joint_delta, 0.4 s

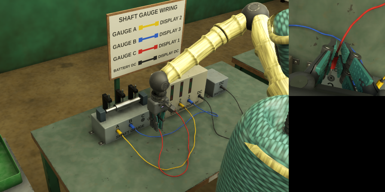R joints 122 45 46 124 -83 -62 83, 611 -195 942, 2 -1 -100, 26 97 0, 12. Torso joints 666. Base. Camera -47 740 1869, 51 -65 -56, -78 -63 2

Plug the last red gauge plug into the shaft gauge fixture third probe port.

R492496496492493507499494 B500500500
